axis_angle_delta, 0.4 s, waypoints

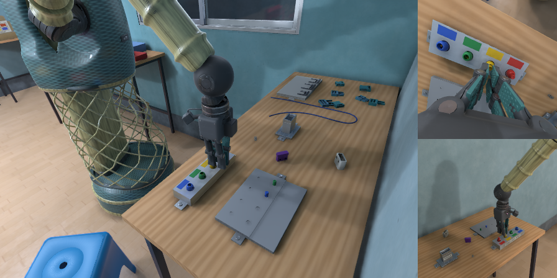R 763 -549 60, 0 0 -100, 27 96 0, 7. Camera 889 -1018 465, -25 78 -57, 96 25 -7

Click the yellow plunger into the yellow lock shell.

position: 0.0 0.0 -1.0; rotation: 0.23 -0.96 -0.18 0.2; gripper: 0.0
